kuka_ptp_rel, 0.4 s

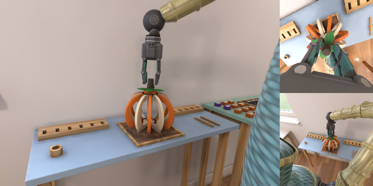R joints 146 30 37 113 -49 -62 97, 656 -142 232, 1 0 -100, -73 -68 -1, 37. Torso joints 512. Camera 106 321 348, 78 -58 -24, -59 -81 3

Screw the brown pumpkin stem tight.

PTP_REL {A1 -5.95, A2 5.50, A3 8.70, A4 -0.16, A5 -6.41, A6 -6.50, A7 -43.59}
